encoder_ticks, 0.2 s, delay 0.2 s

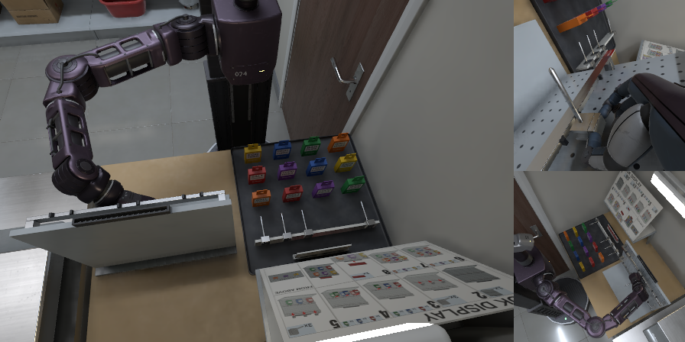R joints 104 70 -104 82 130 -60 -96, 535 -330 1078, 46 -2 -89, 4 100 0, 11, tips 14 23 91, 14 55 92, 5 37 53, -9 36 47, -18 35 42. Torso joints 709. Base. Camera 783 -149 1768, -44 13 -89, 21 98 4
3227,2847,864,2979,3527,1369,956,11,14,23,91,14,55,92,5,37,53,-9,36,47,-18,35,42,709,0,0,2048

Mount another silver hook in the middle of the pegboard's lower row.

3211,2845,863,2973,3531,1378,954,0,14,27,88,16,48,89,5,37,54,-9,36,47,-18,34,43,709,0,0,2048
